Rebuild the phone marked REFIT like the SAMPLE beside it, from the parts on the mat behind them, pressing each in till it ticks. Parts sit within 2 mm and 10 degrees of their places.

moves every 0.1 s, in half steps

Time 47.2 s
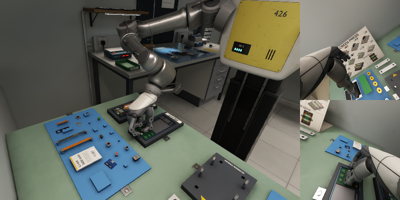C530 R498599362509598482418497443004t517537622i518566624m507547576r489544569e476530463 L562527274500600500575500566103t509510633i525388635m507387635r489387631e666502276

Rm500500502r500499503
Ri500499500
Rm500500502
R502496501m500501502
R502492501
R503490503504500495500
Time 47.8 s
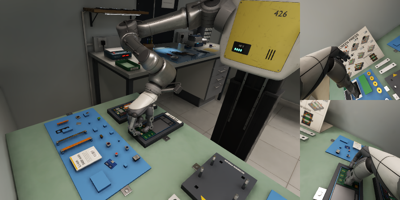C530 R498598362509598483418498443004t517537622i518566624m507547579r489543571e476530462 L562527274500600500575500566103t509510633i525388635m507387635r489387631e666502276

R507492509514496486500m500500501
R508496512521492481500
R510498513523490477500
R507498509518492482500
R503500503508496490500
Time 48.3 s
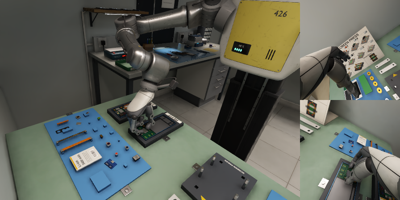C530 R501598365525597500423520439004t517536622i518566624m507547580r489543571e474525460 L562527274500600500575500566103t509510633i525388635m507387635r489387631e666502276

R500506500
R497512501
R497514501
R499516502
R501516503
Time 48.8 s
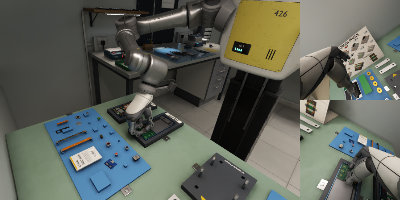C530 R500599364525597499423520439001t517536622i519561621m507547580r489543571e474525460 L562527274500600500575500566103t509510633i525388635m507387635r489387631e666502276

Ri499504503
Ri499505505
Ri498507505
hold
R504508506i498509506
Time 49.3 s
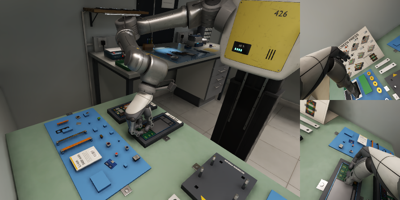C530 R500599364525597499423519439001t517536622i519561621m507547580r489543571e474526460 L562527274500600500575500566103t509510633i525388635m507387635r489387631e666502276

R506500507i498510506
R506492507i498510506
R504484506i498509504
R491480505499500502500i498508503
R471480503496502505500i499502500
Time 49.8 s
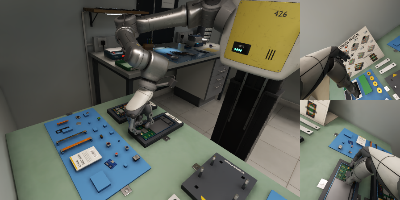C530 R499596365524597499423519439007t517536622i517571627m507547580r489543571e474524460 L562527274500600500575500566103t509510633i525388635m507387635r489387631e666502276

R448484504491502507500i501495497
R429488505490502509500i501494497
R417492507490504509500
R413496505490504509500
R416500504490504509500i500499499
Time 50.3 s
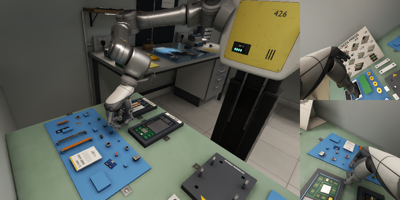C530 R479594365517598490420508440004t517536622i518566625m507547580r489543571e473520468 L562527274500600500575500566103t509510633i525388635m507387635r489387631e666502276

R420502505489504511500i500499499
R433504505492504510500
R450506505492504510500
R466506503492502508500
R480504502494502504500
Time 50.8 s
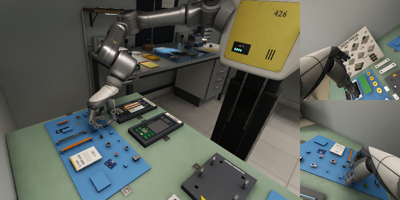C530 R464596366510598483419498442004t517536622i518565624m507547580r489543571e474520473 L562527274500600500575500566103t509510633i525388635m507387635r489387631e666502276

R491500501497502503500
hold
R502498501
hold
hold
R503504488
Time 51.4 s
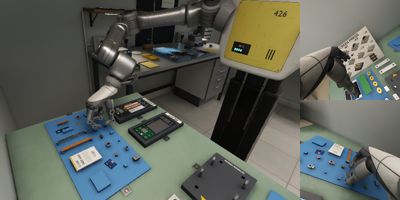C530 R463596365509598482418497443004t517536622i518565624m507547580r489543571e474520473 L562527274500600500575500566103t509510633i525388635m507387635r489387631e666502276

R502508475
R503512467
R503512467
R504512480
R502512494
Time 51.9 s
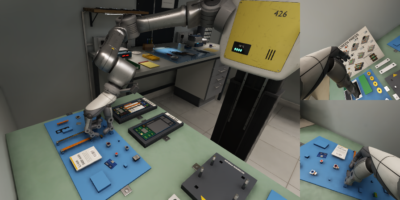C530 R463599358509598482418497443004t517536622i518565624m507547580r489543571e474524466 L562527274500600500575500566103t509510633i525388635m507387635r489387631e666502276

R502508501500502500500
R501504503
hold
hold
Rt500502500i500498500
Rt501505500i501495500
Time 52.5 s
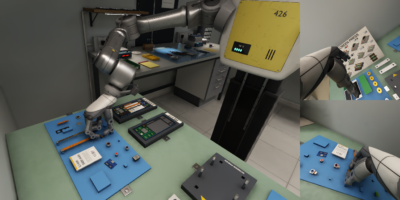C530 R463601358509598482418497443002t517537623i518565624m507547580r489543571e474525465 L562527274500600500575500566103t509510633i525388635m507387635r489387631e666502276

Rt501505500
Rt501505500i501495500
Rt501505500i500495500
Rt501505500i500495500
Rt500502499i500498499
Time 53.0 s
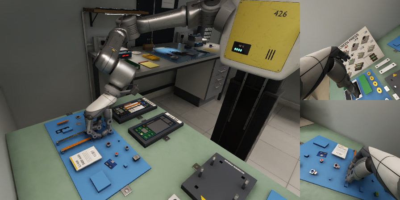C530 R463600358509598482418497443000t518543623i519559625m507547580r489543571e474525466 L562527274500600500575500566103t509510633i525388635m507387635r489387631e666502276

Rt501505498i501495497m500500498r500500498
Rt500506497i501494496m500500496r500500497
Rr500500497
Rt501508497i501493497m500500497r500500497
R502498501t501508497m500500497r500500497
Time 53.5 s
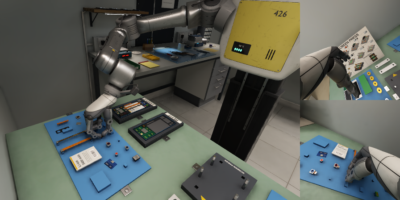C530 R463600358509598482418497443000t518543623i519559624m507547576r489544567e474525466 L562527274500600500575500566103t509510633i525388635m507387635r489387631e666502276

R502492501t501508497m500500497r500500497
R506484502t501508497m500500497r500501497
R522472509t501507497m500500497r500501497
R545466517
R572470524t501507497i502493496m500500497r500501498
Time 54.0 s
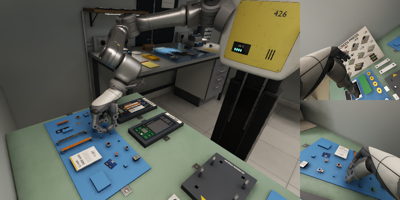C530 R470595360508598482418497443000t518543623i519559625m507547571r489545562e474522467 L562527274500600500575500566103t509510633i525388635m507387635r489387631e666502276

R592482530
R597496532
R591506531t501507497m500501498r500501499
R571512523
R546512515
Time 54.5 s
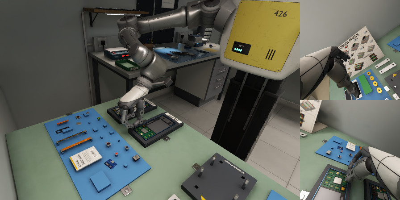C530 R491595367508598482418497443000t518543623i520559625m507548568r489546561e475526470 L562527274500600500575500566103t509510633i525388635m507387635r489387631e666502276

R527510509500498500500
R515506506
R507502505
hold
hold
hold
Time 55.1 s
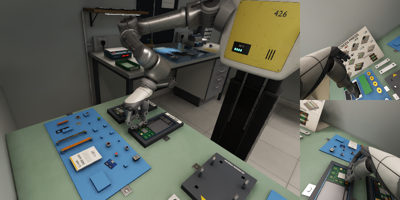C530 R494596368509598482418497443000t518543623i520559625m507548568r489546561e476528470 L562527274500600500575500566103t509510633i525388635m507387635r489387631e666502276

R501506503
R501510503
R501510503
R502506501
hold
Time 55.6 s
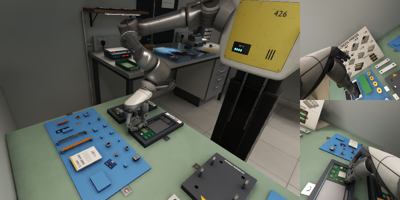C530 R494599368509598482418497443000t518543623i520559625m507548568r489546561e476529470 L562527274500600500575500566103t509510633i525388635m507387635r489387631e666502276

Rt500505498i500494497
Rt500502499i500498499
Rt500499500i500501500
hold
Rt500499500i500502500
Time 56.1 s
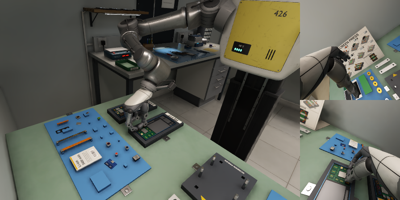C530 R494599368509598482418497443000t518542623i520560625m507548568r489546561e476529470 L562527274500600500575500566103t509510633i525388635m507387635r489387631e666502276

Rt500497500i500503500m500499504r500499503
Rt499494500i499505500m500498507r500498506
Ri499504499m500498508r500497507
Rm500500507r500499506
Rm499501505r500500504
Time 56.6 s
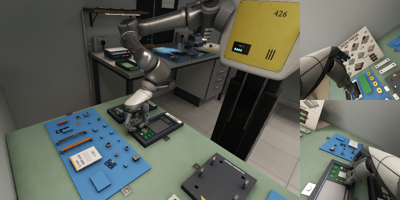C530 R494599368509598482418497443003t517537623i519565624m507546577r489544569e476529470 L562527274500600500575500566103t509510633i525388635m507387635r489387631e666502276

Rr500500503
Rm500501502
hold
hold
R499494502
R501490503503500499500
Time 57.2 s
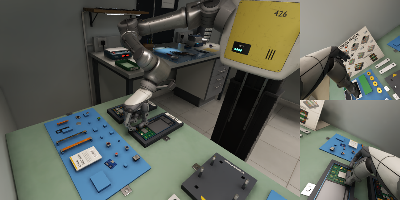C530 R494598368509598482418497443004t517536623i519566624m507547580r489543571e476529470 L562527274500600500575500566103t509510633i525388635m507387635r489387631e666502276

R504492506509498493500
R507496509517494485500
R509496510521492481500
R507496509519492480500
R504500506512494488500
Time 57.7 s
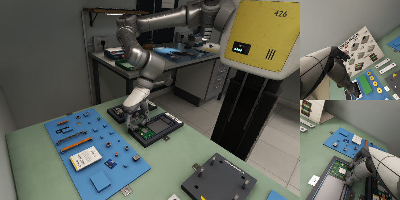C530 R496597370522597497422516439004t517536623i519566624m507547580r489543571e474524468 L562527274500600500575500566103t509510633i525388635m507387635r489387631e666502276

R501504503
R500510500
R498514499
R497514501
R499516502
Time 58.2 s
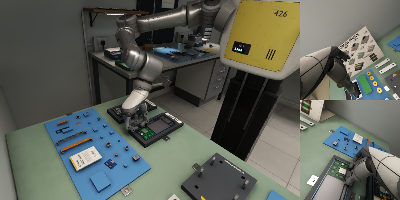C530 R495599370523597498423517439002t517536623i520562621m507547580r489543571e474524467 L562527274500600500575500566103t509510633i525388635m507387635r489387631e666502276

R501516503i499503503
Ri498505505
Ri498507506
Ri497508506
Ri497509506
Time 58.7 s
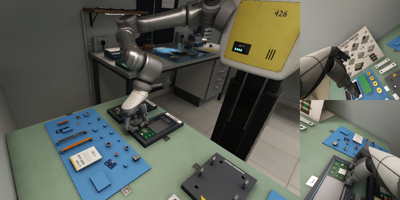C530 R495599370523597497423516439001t517536623i519560621m507547580r489543571e474524467 L562527274500600500575500566103t509510633i525388635m507387635r489387631e666502276

R504512506i497510507
R504516506i497511507
R502518505i497512507
R502520505i497513507
Ri496514507
Ri496516508
Ri496517508
R504518506i496518508
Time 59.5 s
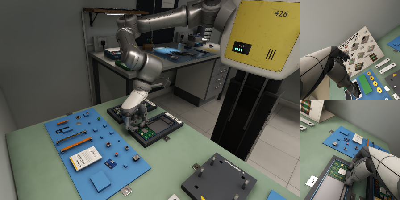C530 R495599370522597497423516439001t517536623i519560621m507547580r489543571e475525467 L562527274500600500575500566103t509510633i525388635m507387635r489387631e666503276

R506508507i496519508
R506498507i496520508
R504490506
R501482503i496517506
R492480488496502505500i497513504
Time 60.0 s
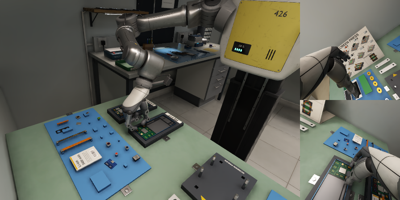C530 R496597370523597498423517439008t517536623i517574628m507547580r489543571e474523467 L562527274500600500575500566103t509510633i525388635m507387635r489387631e666503276

R484480470489504511500i498505501
R478486454486504512500i501491497
R476494449486504512500i502486495
R477502456486504512500i502488495
R483506469486504512500i501493497
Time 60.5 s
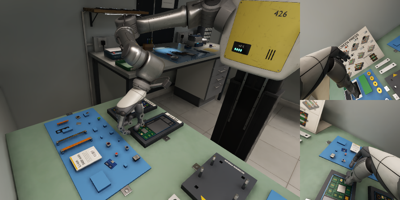C530 R490594359513598487420503440005t517536623i518568625m507547580r489543571e474525462 L562527274500600500575500566103t509510633i525388635m507387635r489387631e666502276

R491504481490504509500
R496502490
hold
R500500500499500502500
hold
